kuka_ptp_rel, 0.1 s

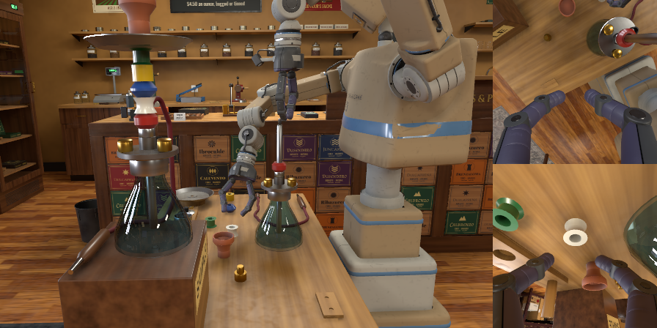R joints 79 12 -100 82 -45 -15 3, 456 -1 78, 25 43 -87, -86 50 0, 49, tips 0 -33 146, 0 33 146. L joints 151 25 -119 114 -67 48 -121, 327 205 385, 0 0 -100, -45 -89 0, 22, tips 0 20 146, 0 -19 147. Torso joints 438. Base. Camera 444 1052 462, -3 -97 -22, -100 3 -1

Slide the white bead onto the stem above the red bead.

R: PTP_REL {A1 -1.44, A2 -1.04, A3 -0.66, A4 -2.72, A5 1.61, A6 0.43, A7 -1.73}
R: GRIP(49.4)
L: GRIP(22.7)
